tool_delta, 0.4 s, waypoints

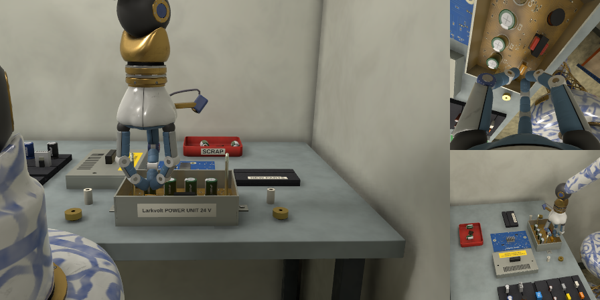R -114 209 576, 0 100 0, 4 0 -100, 9, tips 0 -19 148, 8 5 145, -8 5 146. Base. Camera 274, 0 26 96, 100 -2 0

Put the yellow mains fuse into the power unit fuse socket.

R500498501500500491493t500507499i499499502m502498501 B500500500
